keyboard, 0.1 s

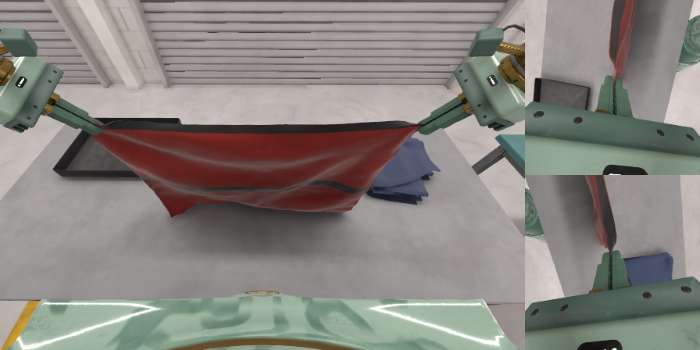R 318 267 307, -34 92 21, -1 -22 97, 3. L -327 267 307, 42 89 20, -4 24 -97, 2. Base. Head 0 54. Camera 1493, 0 81 58, 100 0 0

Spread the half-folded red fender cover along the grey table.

R> a1 r11 s1 x3 L> r11 s1 x2
